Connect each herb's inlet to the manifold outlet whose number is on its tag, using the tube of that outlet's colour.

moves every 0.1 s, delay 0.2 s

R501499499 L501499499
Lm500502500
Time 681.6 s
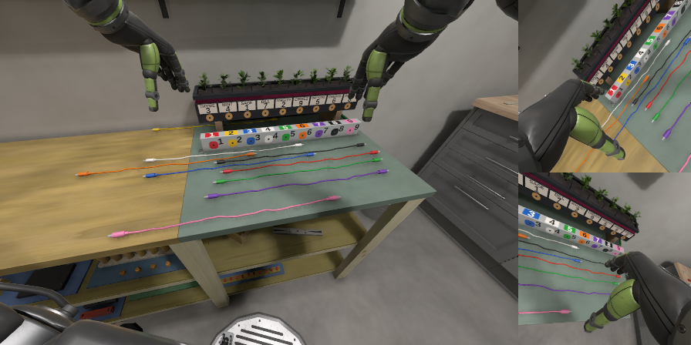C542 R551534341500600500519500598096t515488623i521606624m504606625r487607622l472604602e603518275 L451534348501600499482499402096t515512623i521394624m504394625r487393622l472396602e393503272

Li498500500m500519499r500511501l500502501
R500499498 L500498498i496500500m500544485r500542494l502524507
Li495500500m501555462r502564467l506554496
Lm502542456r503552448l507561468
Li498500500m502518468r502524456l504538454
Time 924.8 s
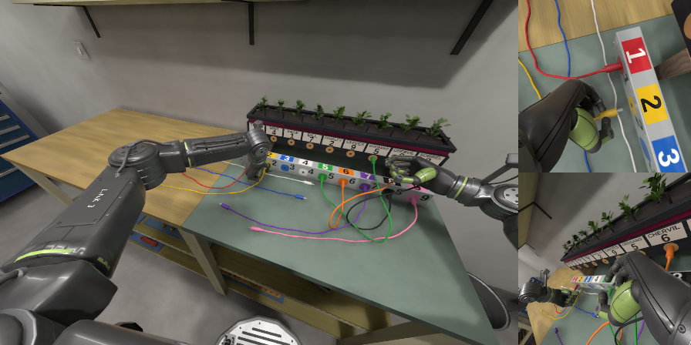C542 R587581342404521517517500599009t517530606i518565608m506543574r491540566l479539559e624589236 L504621379559576526581444480002t518466607i519442607m507455563r490457556l478458551e432563322

hold
L500498503499501500500
L501497506499502500500
L502497507499502500500
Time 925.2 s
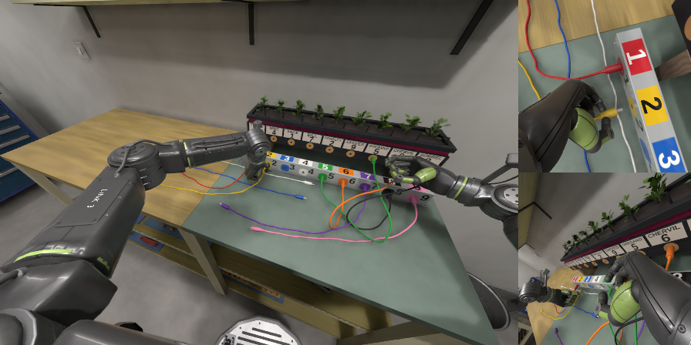C542 R588581342404521517517500599009t517530606i518565608m506543574r491540566l479539559e624589236 L504621380559577525581444480002t518466607i519442607m507455563r490457556l478458551e433563323

L501498506
L501498505500501500500
L501498504
L501499503
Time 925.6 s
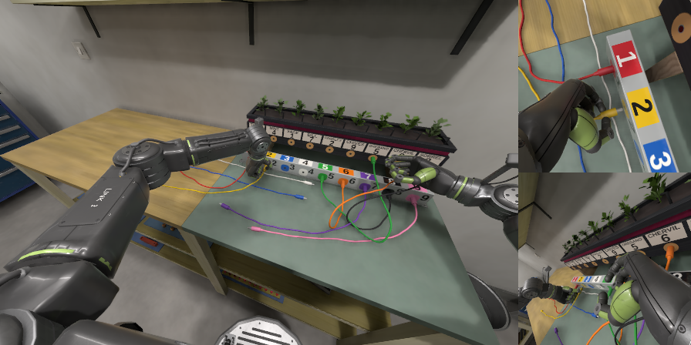C542 R587581342404521517517500599009t517530606i518565608m506543574r491540566l479539559e624589236 L505620383560577523580444479002t518466607i519442607m507455563r490457556l478458551e435563323

L500499503
L500499502
Lt501494497i501507496
Lt501492497
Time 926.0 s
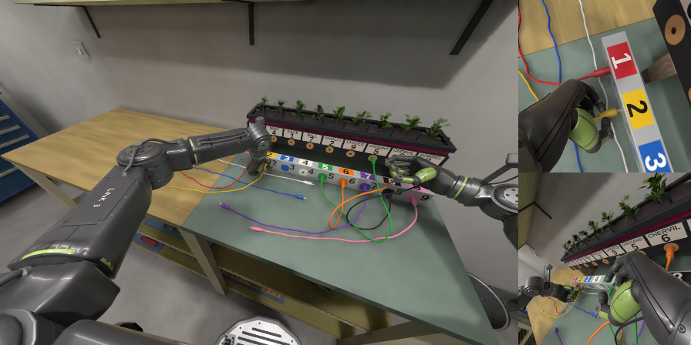C542 R588580342404521517517500599009t517530606i518565608m506543574r491540566l479539559e624589236 L506620384560577523580444479002t517466607i518442607m507455563r490457556l478458551e436563323

Lt502491496i502509495
Lt502488494i502512493
Lt503480488i504518487m500500501r500500501l500500501
Lt504475483i505523482
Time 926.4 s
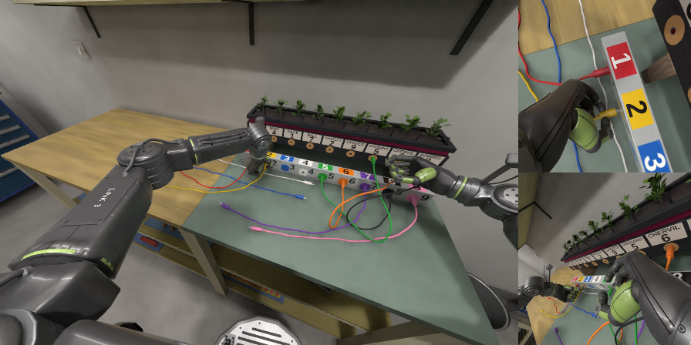C542 R588581342404521517517500599009t517530606i518565608m506543574r491540566l479539559e624589236 L506620384560577523580444479002t517465606i518442607m507455563r490457556l478458551e437563323

L501498502i506523482r499500500l501500500
L502498505m500500499l500500499
L502497506i506524481
L502497507t505476485
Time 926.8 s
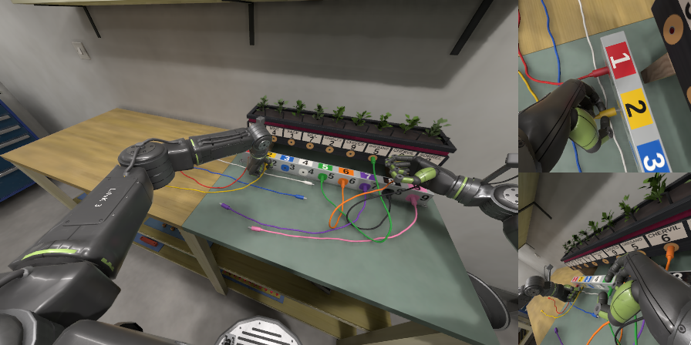C542 R588580342404521517517500599009t517530606i518565608m506543574r491540566l479539559e625589236 L507620385560577523580444479001t517464606i518442607m507455564r490457557l478458551e438563324

L503497508502500499500
L504497509
L504496510t505476483i506524483
L505496511
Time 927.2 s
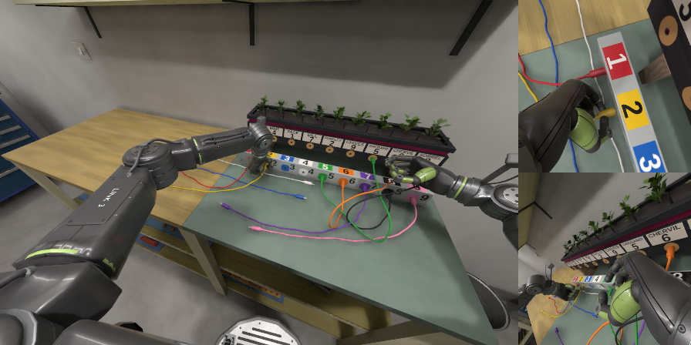C542 R588580343404521517517500599009t517530606i518565608m506543574r491540566l479539559e625589237 L507620387560577523580444479000t516463606i518441607m507455563r489457556l478458551e440563324

hold
hold
L501497502t505482488i504520487
L499498498t502493497i502508497
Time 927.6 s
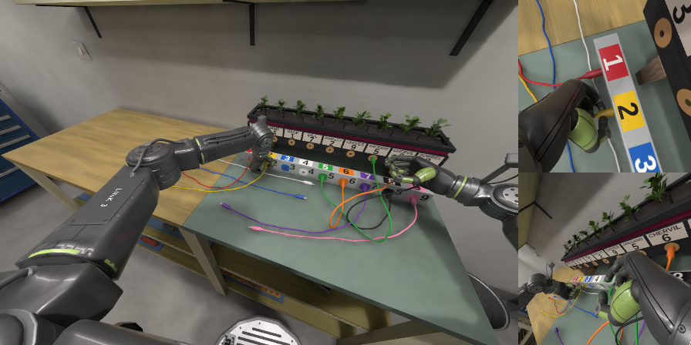C542 R588580343404521517517500599009t517530606i518565608m506543574r491540566l479539559e625589237 L508620388560577523580444479000t515463605i518441608m507455563r489457556l478458551e441563324

L499499497t500501500i500499500
Lt499504501i499497500
Lt499505501i499496500
hold
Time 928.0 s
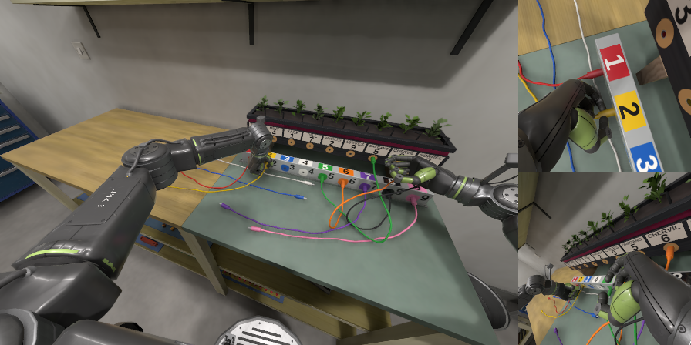C542 R588581342404521517517500599009t517530606i518565608m506543574r491540566l479539559e624589236 L507620387560576524580444478003t515465606i518439608m507455563r489457556l478458551e438563323

Lt500501499
L497497498i500499500
L491490496
L485483493m500500501
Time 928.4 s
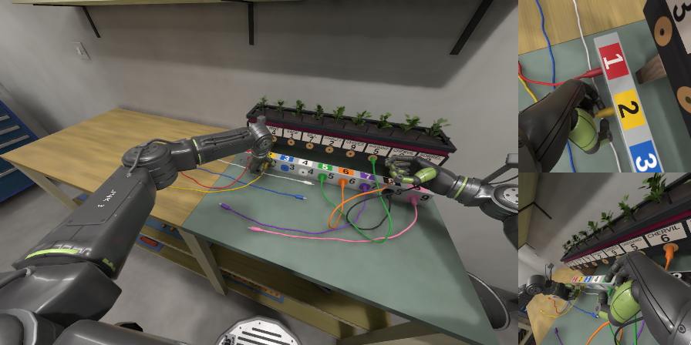C542 R587581342404521517517500599009t517530606i518565608m506543574r491540566l479539559e624589236 L507620386560576524580444478007t515467605i518436608m507455563r489457556l478458551e438563323

L481481485t502501500m500501505r500502504l500501501e476489497
L480483479t502502501m500502507r500501504l501502505e474490496
L487490485t502502501m500502508r501503505l501501504e483493497
L495496494t501502501m500500506r501501506l500500504e495498499
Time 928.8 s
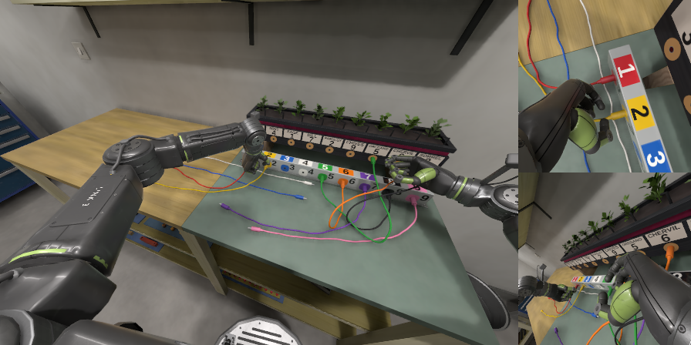C542 R587581342404521517517500599009t517530606i518565608m506543574r491540566l479539559e624589236 L500614381560576524580444478007t516468605i518436608m507456567r489459559l478460553e428560322

Lm500499504l501501504
Lt501501500i500500499m500499503l501501504
Lr500500502
hold
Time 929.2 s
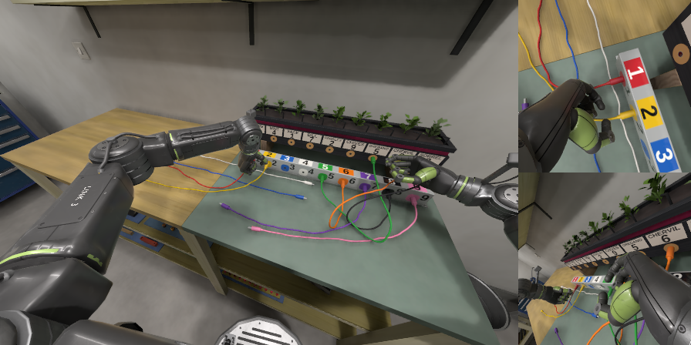C542 R588581342404521517517500599009t517530606i518565608m506543574r491540566l479539559e624589236 L499612379560576524580444478009t517470606i518436608m507456573r490460565l479461558e427558322

L497495495t499511501i498489500
L494490488t497517508i497479511
L501487484502500503500t496519511
L516490485505501509500
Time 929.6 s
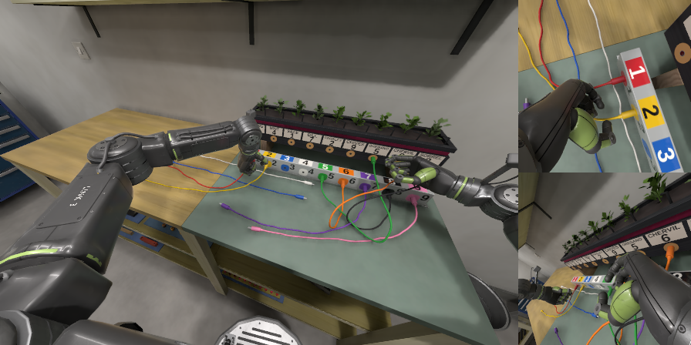C542 R587581342404521517517500599009t517530606i518565608m506543574r491540566l479539559e624589236 L498611377560576524580444478023t517479609i516426611m507456574r490460566l479461559e425558321

L531495488507502513500
L539500490507501515500t499502501
L541500490507501515500t500501500e559493504
L540499489507501515500t501501500e559493499
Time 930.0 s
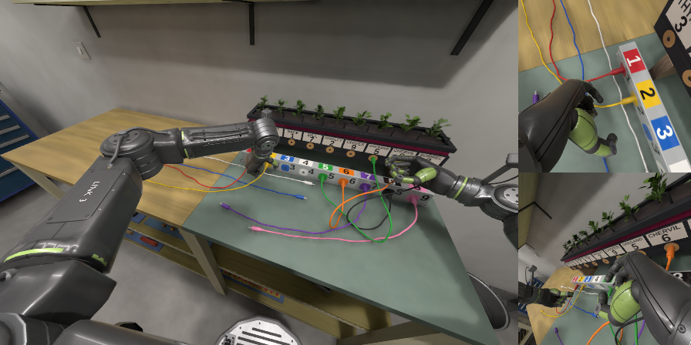C542 R588581342404521517517500599009t517530606i518565608m506543574r491540566l479539559e625589236 L509609372546584530588461472041t513491617i515415618m507456574r490460566l479461559e440555324

L539497491508502515500t502501500e562494494
L539495497508502514500t501500500e564498489
L534500505507501513500e559511485
L525511512506501512500e551524482
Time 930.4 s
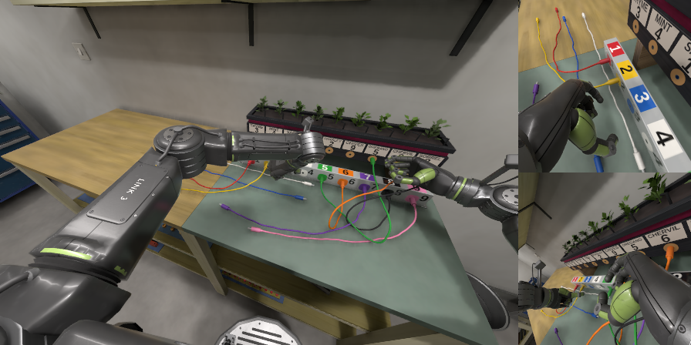C542 R587581342404521517517500599009t517530606i518565608m506543574r491540566l479539559e624589236 L526609370527588538593485467042t515492618i515415618m507456574r490460566l479461559e465553322

L514520514505501509500e538529484
L506518512e521524488
L501513508e511516493
L498506503500500500500
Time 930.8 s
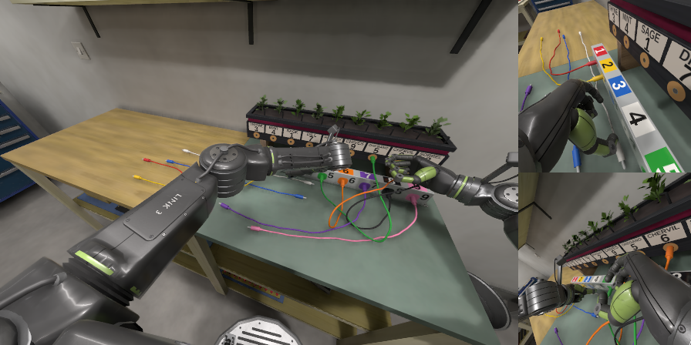C542 R587580342404521517517500599009t517530606i518565608m506543574r491540566l479539559e624588236 L534614376516588544594500465041t515492617i515415618m507456574r490460566l479461559e481562315

hold
L499499499
hold
hold
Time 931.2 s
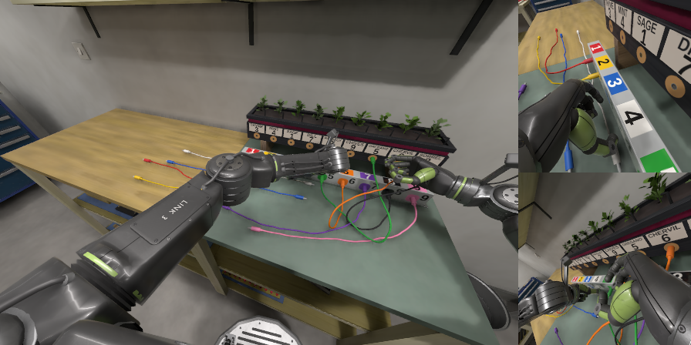C542 R587581342404521517517500599009t517530606i518565608m506543574r491540566l479539559e624589236 L534616377516589544594500465041t515492617i515415618m507456574r490460566l479461559e482564314

L499510503
L500520506e511518491
L501521504
L499517499
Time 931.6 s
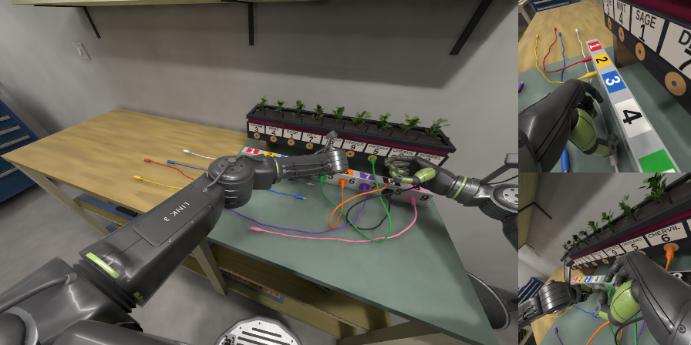C542 R587580342404521517517500599009t517530606i518565608m506543574r491540566l479539559e624589236 L535621379516589544594500465041t515492617i515415618m507456574r490460566l479461559e485567313

L496508491
L493501485
L491499482
L492498483
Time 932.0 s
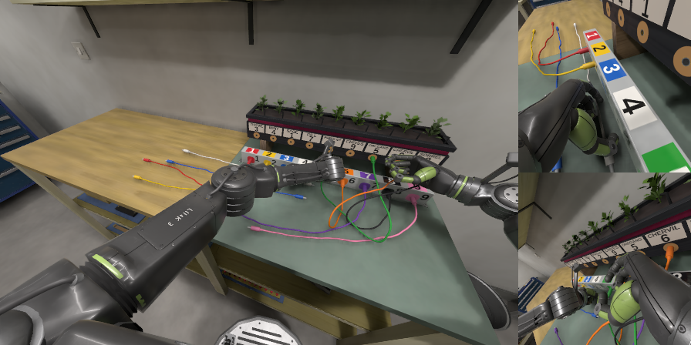C542 R587580342404521517517500599009t517530606i518565608m506543574r491540566l479539559e624588236 L534625376516588544594500465041t516492617i515415618m507456574r490460566l479461559e482571313

L495494489
L498488496t499501500
L499482499
L499481499
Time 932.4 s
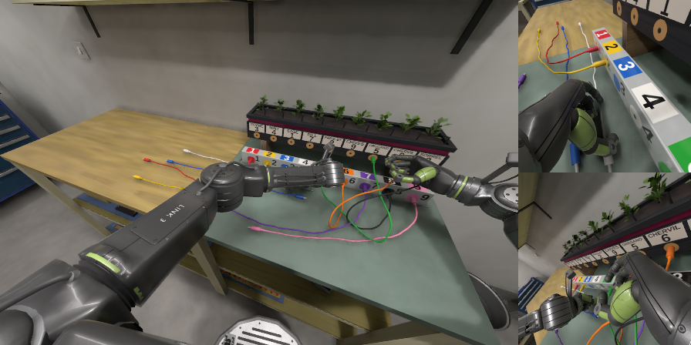C542 R587580342404521517517500599009t517530606i518565608m506543574r491540566l479539559e624588236 L532623371516588544594500465041t515492617i515415618m507456574r490460566l479461559e478570316

L498487499
hold
hold
hold
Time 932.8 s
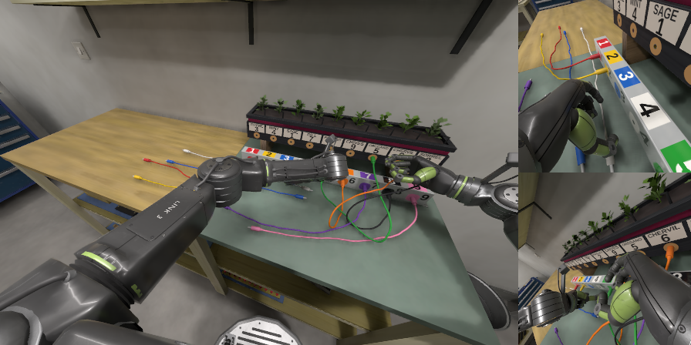C542 R587580342404521517517500599009t517530606i518565608m506543574r491540566l479539559e624588236 L532618371516589544594500465042t515492617i515415618m507456574r490460566l479461559e477568317

L498491496500502500500t501491491i501511489
L496484492500506500500t502488489i502512489
L495483492500511499500t502489490i502510491e480488510
L495487494499515499500t501492496i501507498
L496489495498517500500t501489499
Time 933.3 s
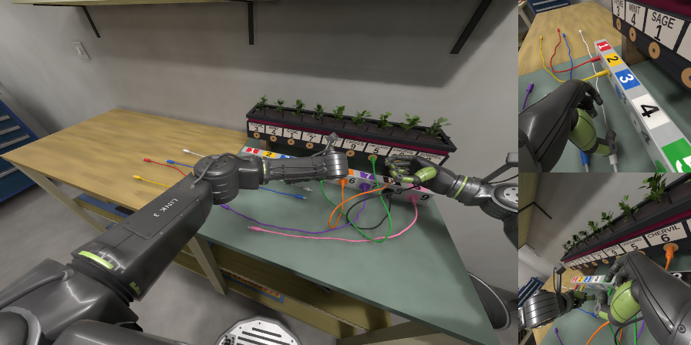C542 R587580342404521517517500599009t517530606i518565608m506543574r491540566l479539559e624588236 L531614369519589543591500459027t516483609i516426608m507456574r490460566l479461559e471565319

L497489494498518500500i501505500
L497489493499518500500i501505500
L497490493499518500500t500503499i501504499
L497491492499518500500t500496497i502512495m500500498r500499498l500500498
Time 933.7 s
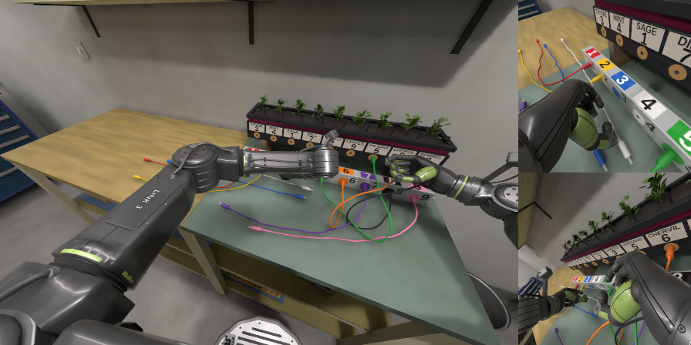C542 R587580342404521517517500599009t517530606i518565608m506543574r491540566l479539559e624588236 L531609367529589534578499437012t517472607i517432608m507456574r490460566l479461559e460562323

L498492491499518500500t500501500i500501500m499500500r499500500l500500501
L499493490498518500500t500498501l500500501e478494502
L499495489498518499500t501496499i500502500m500501500r499500500l500500501e479494501
Re500500501 L499498489499518499500t500499500i499498501m500500501r500500501e480497500
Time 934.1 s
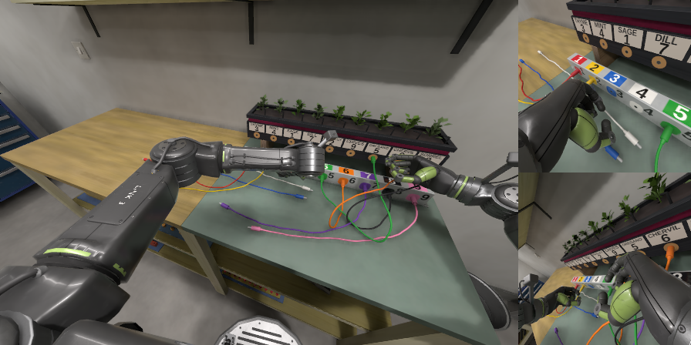C542 R587580342404521517517500599009t517530606i518565608m506543574r491540566l479539559e624588236 L531606363537590523558498418008t517470605i519439606m506456574r490460565l479461559e450559324

L500502489499518500500e481501500
L500503489498518500500m500500501r501500500e485501500
L500501490499518500500
L500506490498517500500
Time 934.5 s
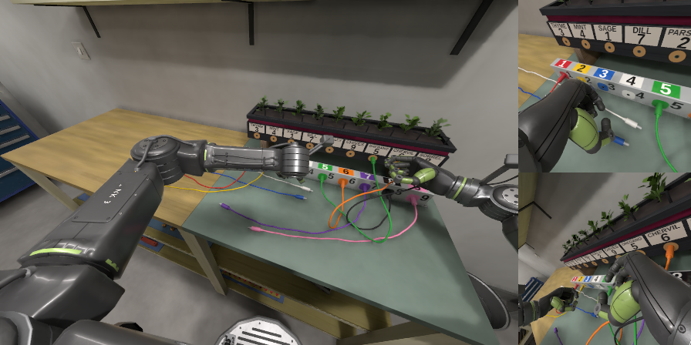C542 R587581342404521517517500599009t517530606i518565608m506543574r491540566l479539559e624589236 L531607358542590510533495406008t518469606i518436608m506456575r490460566l478461560e442559324

L501505491499517499500
L500508493499518500500
L499509495498518500500
L499510497498518500500
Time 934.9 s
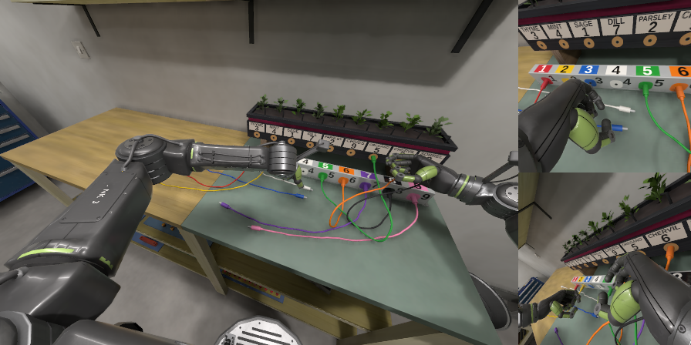C542 R587579342404521517517500599009t517530606i518565608m506543574r491540566l479539559e625588236 L532608353543590497507493400008t517469606i518436608m506457575r491460566l479461559e435560323

L499511498499518500500e491502498
L500511498499518500500
L499511500499517499500
L499514500499511499500
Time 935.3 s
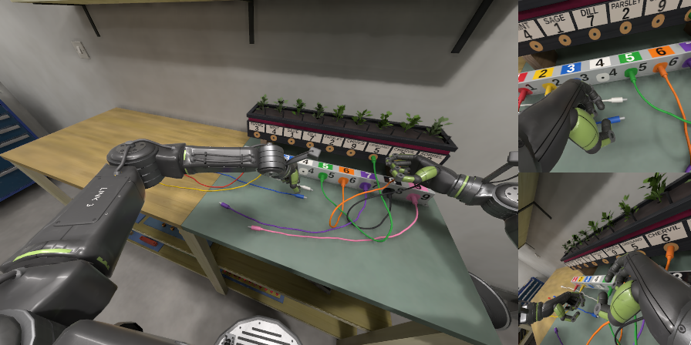C542 R587580342404521517517500599009t517530606i518565608m506543574r491540566l479539559e624588236 L532614351540590483480491403008t517469606i518436608m506457575r491460566l479461559e431562322

L499514500500506500500
L499510499
L499503499
hold
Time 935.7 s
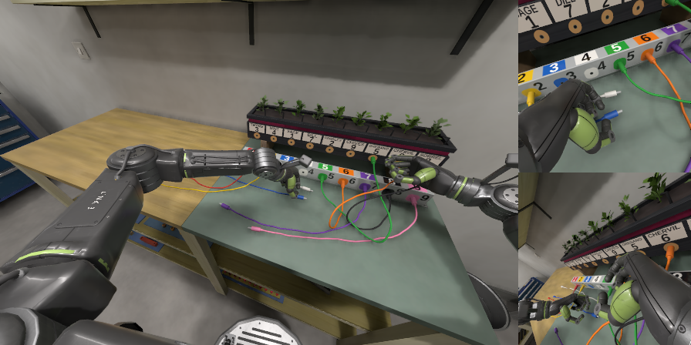C542 R587581342404521517517500599009t517530606i518565608m506543574r491540566l479539559e624588236 L532620351537590476465490407008t517469606i518436608m506457575r491460566l479461559e431565322

hold
hold
L502505502500498500500
L504511504500496500500
L504514503
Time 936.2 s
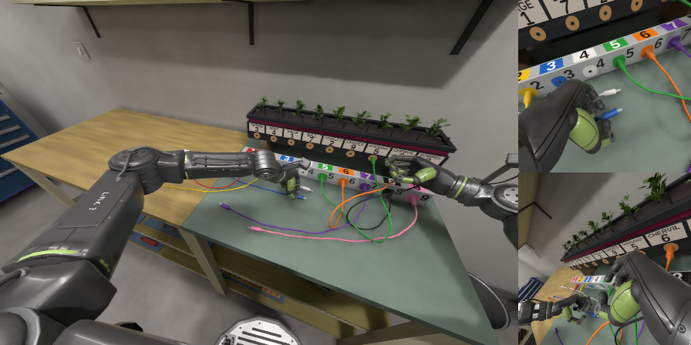C542 R587581342404521517517500599009t517530606i518565608m506543574r491540566l479539559e624588236 L532621352538590477466490407008t517469606i518436608m506457575r491460566l479461559e432566322

L501514502500498500500
L500513501
L499510499
L499504499
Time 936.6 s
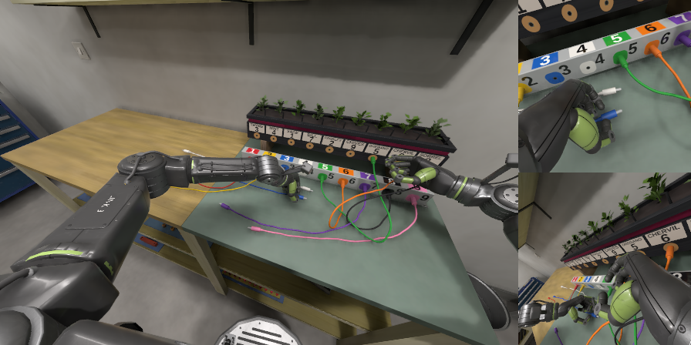C542 R587581342404521517517500599009t517530606i518565608m506543574r491540566l479539559e624588236 L534627353538590478470489405008t517469606i518436608m506457575r491460566l479461559e434570322

hold
L498503498499500500500
hold
Lt500495501i500503502
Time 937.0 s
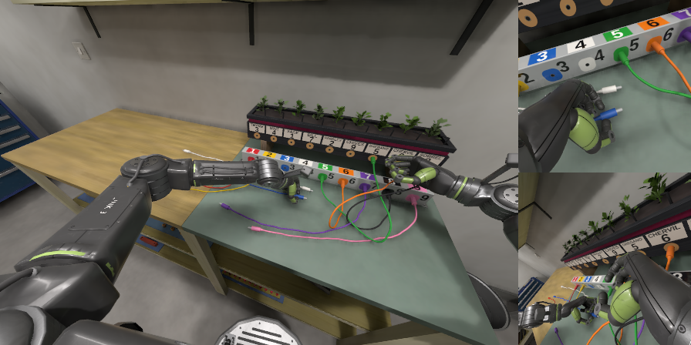C542 R587581342404521517517500599009t517530606i518565608m506543574r491540566l479539559e625588236 L534629354539590478469490405008t517469606i518437607m506457575r491460566l479461559e434571322

L498502498i500504501
Lt500496500
Li500504501
Lt500501499i500501500m500500499
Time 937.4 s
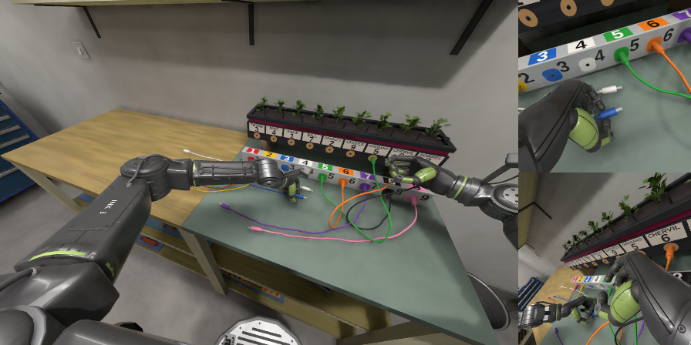C542 R587581342404521517517500599009t517530606i518565608m506543574r491540566l479539559e624588236 L534628354539589478469490405003t517466607i518439607m506457575r491460566l479461559e434571322

L499501498t501498497i501504498m500500497r500500498l500500498
L499500498t501493495i501507496r500500497l501500497e501496501
L498499498m500500497
Lt501493498i501506499m500500497r500500497l501499497
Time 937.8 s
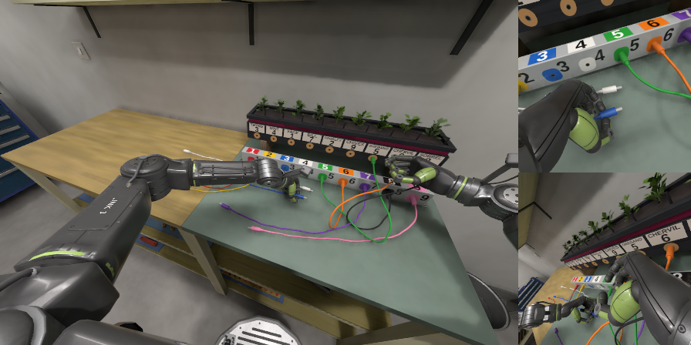C542 R587581342404521517517500599009t517530606i518565608m506543574r491540566l479539559e624588236 L534629353539589478469490405002t518466605i519441606m506457573r491460565l479461558e434570322

Lt500497500i500503500m500500497r500500497
Lt500498500i500502500m500500497l500500498
L499497499500499500500t500497499i500503499m500500497r499500497l500500498
L499490499499497499500m500500497l500500498
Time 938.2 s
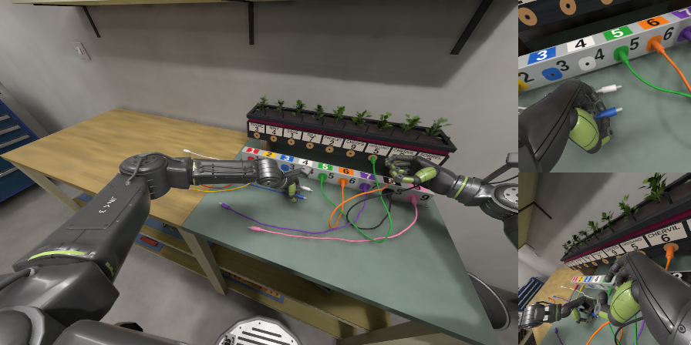C542 R587580342404521517517500599009t517530606i518565608m506543574r491540566l479539559e625588236 L534628353539589478469490405001t518465606i518441607m506457569r491460561l479460555e434569322

L499482499498494499500t501495498i501505498m500500497r500499497l500499498
L499480499497489499500m500500497r500499498l500499498
L499482499495485498500m500499498r500499498
L499484499495483497500m500499498r500499499l500499499
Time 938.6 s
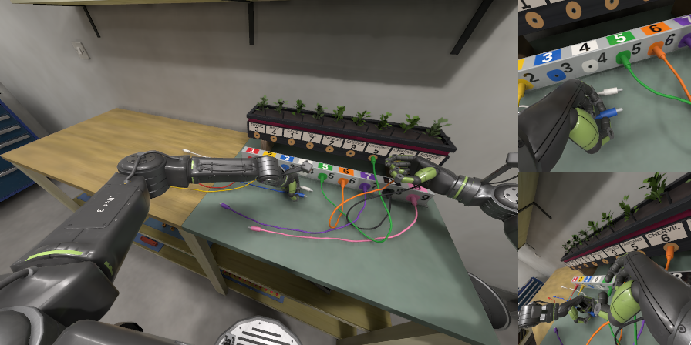C542 R587580342404521517517500599009t517530606i518565608m506543574r491540566l479539559e624588236 L534623353541589479476488404001t518466606i518442607m506457565r490460558l479460553e434568322

L499484499495482497500
L498484499494482497500e507493502
L497484501494482497500m500499500r499499499
L495486502494483498500
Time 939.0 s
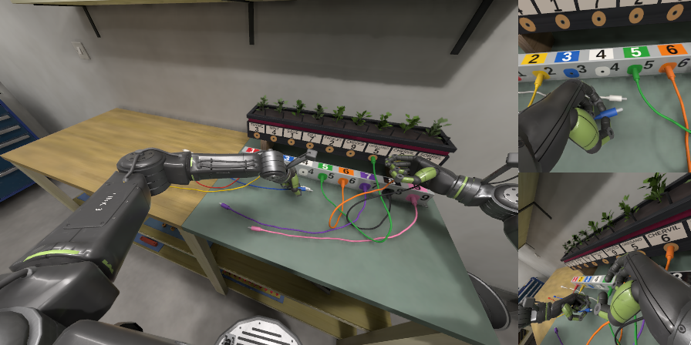C542 R587580342404521517517500599009t517530606i518565608m506543574r491540566l479539559e624588236 L534617353549585484501480402002t518466606i518442607m506456563r490459557l478458551e435566323

L494487503494483498500
L492489506494482497500
L491492507495482497500
L490494508495482498500
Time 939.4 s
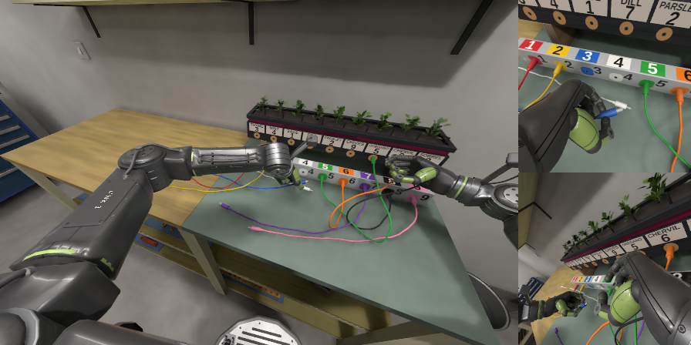C542 R587580342404521517517500599009t517530606i518565608m506543574r491540566l479539559e624588236 L532610356557582491529470409002t518466606i519442607m506455563r490458556l478458551e436564323

L490496509494483498500
L489498510494482497500e504497501
L489501510494482498500
L490502510494483498500
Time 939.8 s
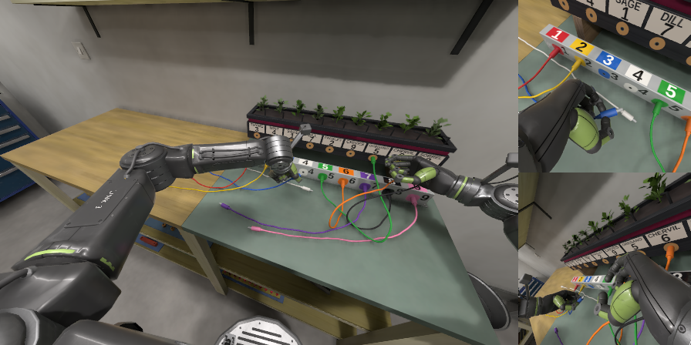C542 R587580342404521517517500599009t517530606i518565608m506543574r491540566l479539559e624588236 L529609360561579499549462421002t518466606i519442607m506455563r490458556l478458551e437564323

L491503509495483497500
L491504509495482497500
L492505509494482498500
L493508508494482498500
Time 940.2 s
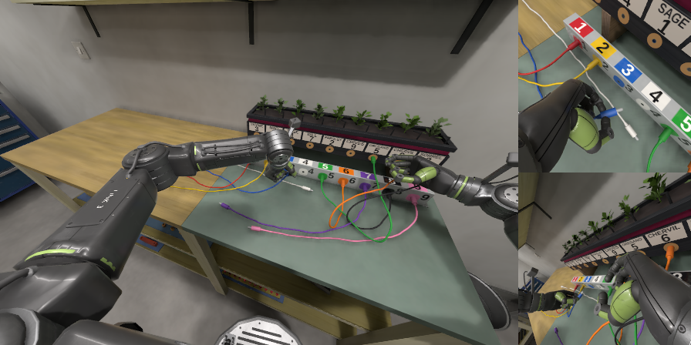C542 R587580342404521517517500599009t517530606i518565608m506543574r491540566l479539559e625588236 L525610364562578509566454441002t518466606i519442607m506455563r490458556l478458551e439565323

L495509508495482498500
L496510507495483497500
L497511507495483497500
L497514507496488498500e509504499
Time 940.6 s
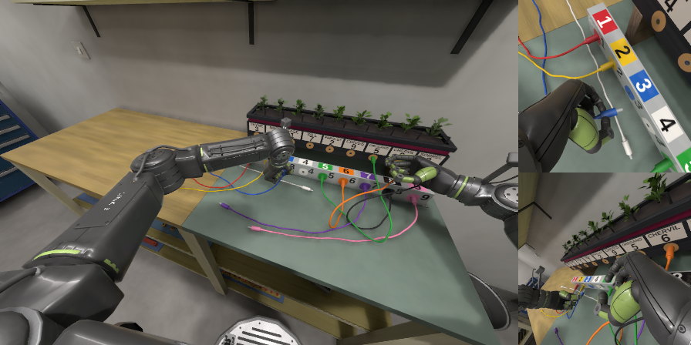C542 R587580342404521517517500599009t517530606i518565608m506543574r491540566l479539559e624588236 L523614369561576521578447468002t518466606i519442607m506455563r490458556l478458551e443568323

L497514508498493499500
L497508505
hold
hold
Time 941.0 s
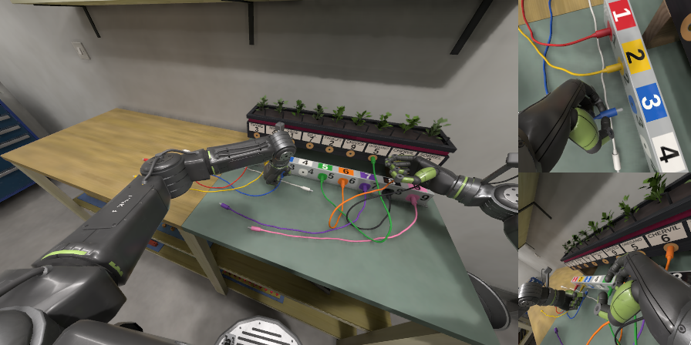C542 R587580342404521517517500599009t517530606i518565608m506543574r491540566l479539559e624588236 L522621373559576526581444480002t518466606i519442607m506455563r490458556l478458551e446570323

L500498503499500500500
L502498506498500501500
L503498507498500501500
L502498506t500495499i501505497r500499499
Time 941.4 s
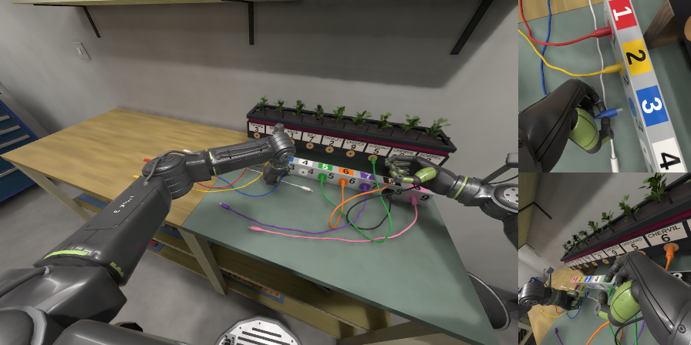C542 R587580342404521517517500599009t517530606i518565608m506543574r491540566l479539559e625588236 L522620374559577525581444481002t518466606i519442607m506455563r490458556l478458551e448570323

L501497504499499500500
L500498504
L500499504
L501499503
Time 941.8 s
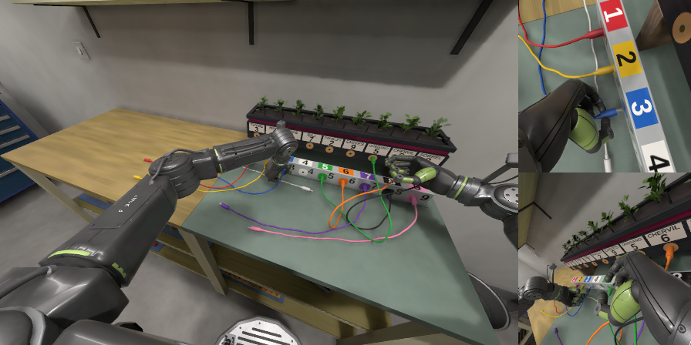C542 R587580342404521517517500599009t517530606i518565608m506543574r491540566l479539559e624588236 L523620376558578523581445483002t517466607i519442607m506455563r490457556l478458551e451569323

L500498502
Lt502494498i501506497
Lt502493497i501508496
Lt502492496
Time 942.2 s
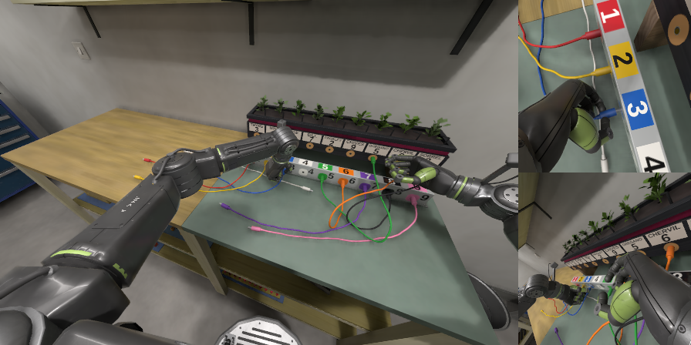C542 R587580342404521517517500599009t517530606i518565608m506543574r491540566l479539559e624588236 L524620378558578523581445483002t517465607i519442607m506455563r490457556l478458551e452569323

Lt503488494i503512493r500500501
Lt504480489i504518488m500500501
Lt505475484i504523482
L502498502i500524480
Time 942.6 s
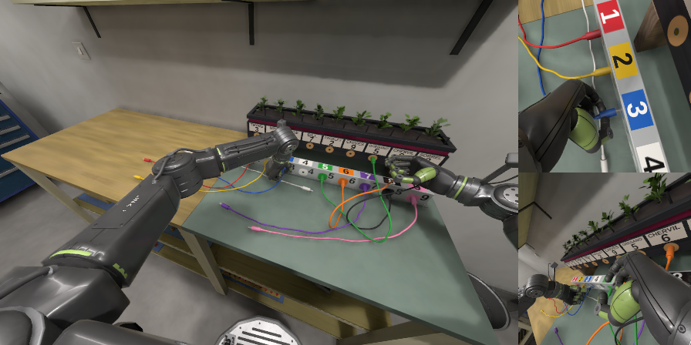C542 R587580342404521517517500599009t517530606i518565608m506543574r491540566l479539559e624588236 L523620378558578524582445483002t517465606i523441608m506455563r490457556l478458551e452569323

L502498504501501500500m500500499r500499499
L501498506
L501497507
L502497508501500499500
